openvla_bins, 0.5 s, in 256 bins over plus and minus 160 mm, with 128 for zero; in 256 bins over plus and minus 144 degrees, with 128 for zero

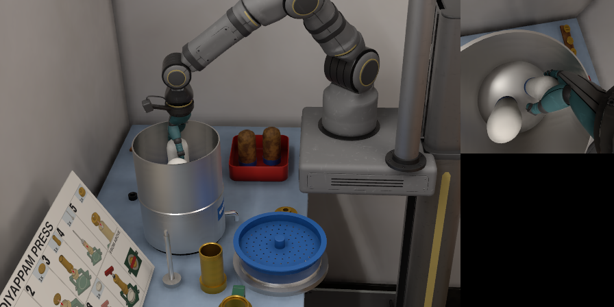R -116 11 1588, 18 98 -1, -19 4 98, 75, tips 12 26 105, 21 114 89, 3 115 97. Base. Camera 1780, -5 -85 -53

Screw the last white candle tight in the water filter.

141 118 145 125 80 98 233 128 127 128 129 127 128 128 128 128 128 128 128
